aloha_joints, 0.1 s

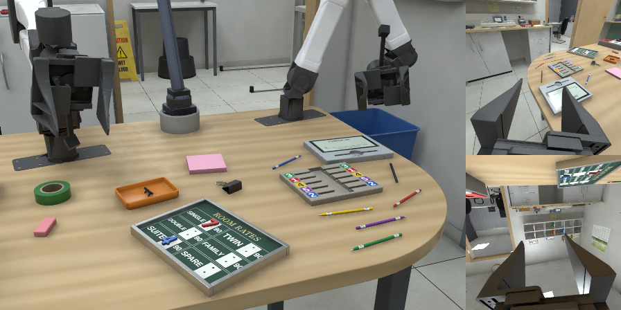R joints 0 -56 163 -6 88 -9, 344 -300 152, 98 3 -19, -6 99 -14, 75. L joints -65 21 130 80 15 26, 291 394 136, 79 -59 -16, -62 -76 -20, 75. Camera 1079 -422 401, -82 43 -38, 47 88 0
[-1.132, 0.360, 2.270, 1.404, 0.264, 0.457, 1.00, 0.006, -0.985, 2.839, -0.097, 1.541, -0.148, 1.00]

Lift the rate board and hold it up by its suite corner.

[-1.132, 0.360, 2.270, 1.404, 0.264, 0.457, 0.97, 0.006, -0.985, 2.839, -0.097, 1.541, -0.148, 1.00]
